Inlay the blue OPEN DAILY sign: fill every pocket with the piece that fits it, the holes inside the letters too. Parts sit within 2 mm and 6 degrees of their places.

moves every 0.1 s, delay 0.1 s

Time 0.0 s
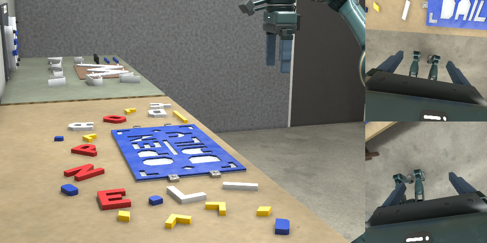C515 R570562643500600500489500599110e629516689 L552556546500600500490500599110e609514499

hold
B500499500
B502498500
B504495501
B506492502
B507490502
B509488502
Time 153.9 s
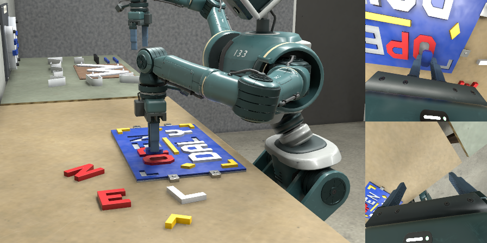C515 R458562722500600500524500597110e525526748 L480607552500600499522499402024e534564501

hold
hold
L500500500
hold
L500500500500499501500
L500500500500499502500
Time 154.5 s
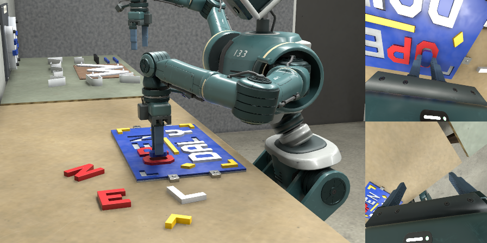C515 R458562722500600500524500597110e525526748 L482609554501600499526499403024e534564501

L501501501500500503500
L500503501
L500504500
L500505500
L500505500
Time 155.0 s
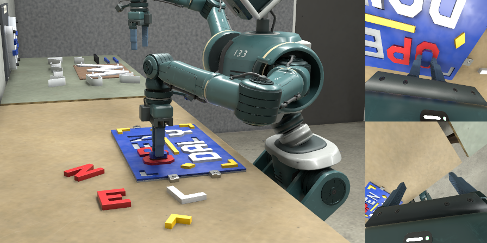C515 R458562722500600500524500597110e525526748 L482610554498600499526500403024e535565501

L500505500
L500505500
L500504500
hold
hold
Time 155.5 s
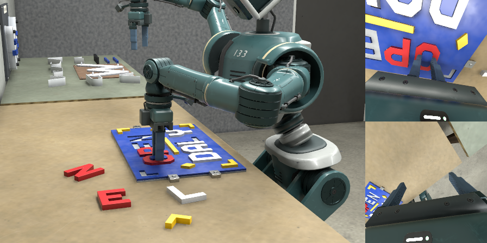C515 R458562722500600500524500597110e525526748 L482613554498600499526500403024e535566501

L500500500500500500510
L500500500500500500507
hold
hold
L500499500
L500494500
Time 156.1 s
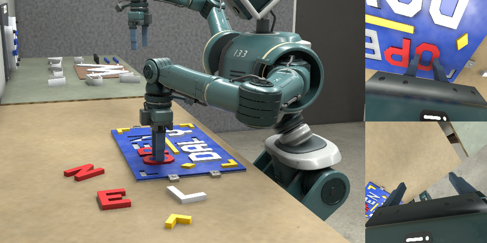C515 R458562722500600500524500597110e525526748 L482613554498600499526500403034e535566501

L500488499
L501486492500501500500
L502486484500503500521
L503488474500505500500
L504491464500507499500
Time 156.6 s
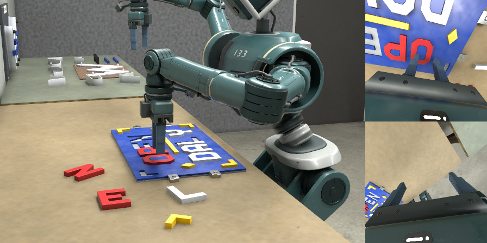C515 R458562722500600500524500597110e525526748 L482606549498600499523500403041e538564500

L504494456500508499500
L505497452500509500500
L506499449499509500500
L506500449499509499500
L505500449500510499500
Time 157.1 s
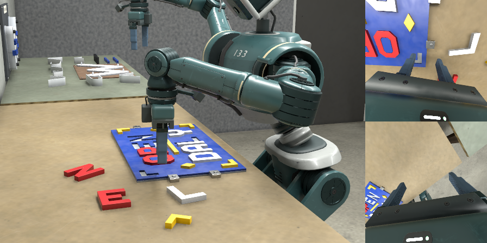C515 R458562722500600500524500597110e525526748 L486604523499600500507500400052e553564495

L505500449500510500500
L505500449499510500500
L505500449499510500500
L505501450500510500500
Re500501500 L505502450500509500500e504497500
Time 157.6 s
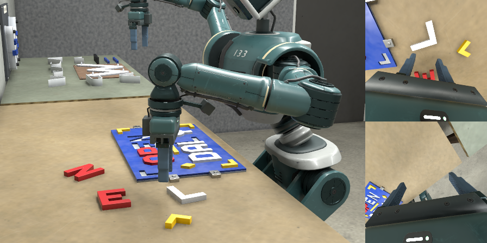C515 R458562722500600500524500597110e525526748 L489604495499600500488500401052e562565494

L505505452499509499500e501497500
L504507457499508500500
L503510466499507500500
L503511475499505500500
L501510484500503500500
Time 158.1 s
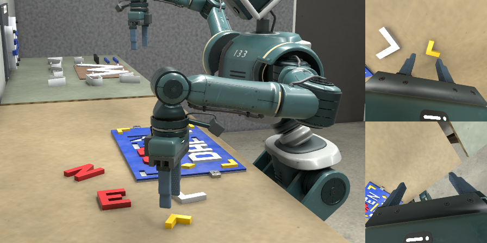C515 R458562722500600500524500597110e525526748 L492608472500600500474500404052e563564494

L500507492
L500504497499501500500
hold
hold
L500505500
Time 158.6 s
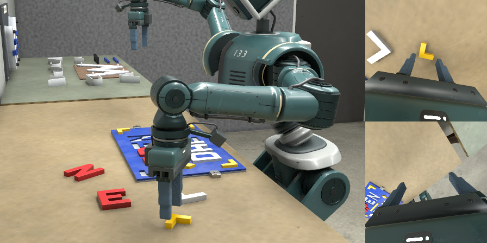C515 R458562722500600500524500597110e525526748 L492611468500600500471500404052e562565494

L500509499
L501510499
L501508500
L500505500
L500503500
